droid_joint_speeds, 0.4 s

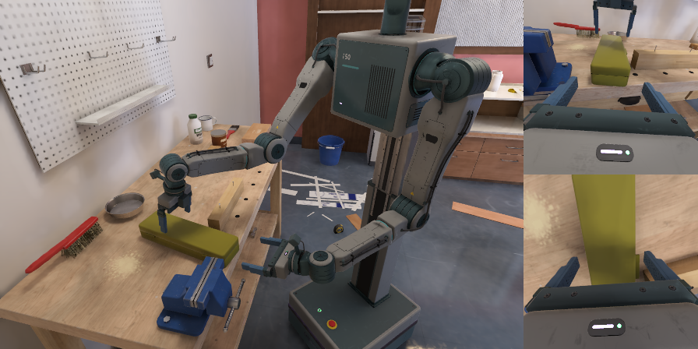R joints 44 -6 55 -13 -95 60, 748 -206 98, 9 -14 -99, -85 -53 0, 110. L joints 4 -2 84 79 -58 93, 587 51 66, 52 -84 -16, -85 -53 0, 110. Torso joints 926. Camera 909 652 737, -44 -75 -50, -85 52 -3

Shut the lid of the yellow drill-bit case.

[0.01, 0.03, -0.26, 0.02, 0.25, 0.04, 0.00, 0.00, 0.00, 0.00, 0.00, 0.00, 0.00, 0.00, 0.000]
